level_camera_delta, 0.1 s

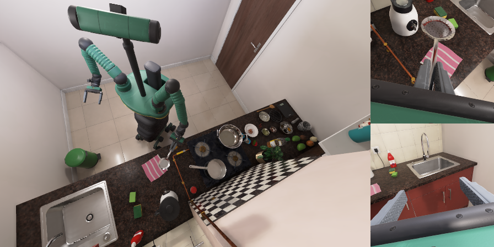R -731 1133 639, -4 23 -97, -99 -11 1, 110. L 17 1115 216, -32 72 -61, -89 0 46, 12. Base. Camera 2321, 11 92 38, 99 -12 0

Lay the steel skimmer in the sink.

R501500501500500500500 L501499501500500500488 B532466467
